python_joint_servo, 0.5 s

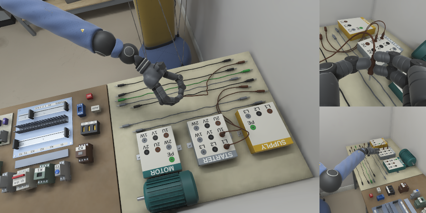R joints 69 57 -91 108 -10 -18 160, 893 -165 159, 70 54 -47, 67 -73 15, 4, tips 0 -15 159, 15 11 160, -15 12 160. Torso joints 810. Camera 1202 -291 846, -40 4 -92, 31 95 -9
arm.servo_j([1.196, 0.989, -1.590, 1.883, -0.170, -0.307, 2.789])
arm.gripper.move(0.004)
arm.move_thumb(0.000, -0.015, 0.159)
arm.move_index(0.015, 0.011, 0.160)
arm.move_middle(-0.015, 0.012, 0.160)
torso.move(0.810)

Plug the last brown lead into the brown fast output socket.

arm.servo_j([1.012, 0.742, -1.554, 1.639, 0.341, -0.277, 2.656])
arm.gripper.move(0.000)
arm.move_thumb(0.000, -0.005, 0.153)
arm.move_index(0.015, 0.003, 0.155)
arm.move_middle(-0.015, 0.003, 0.155)
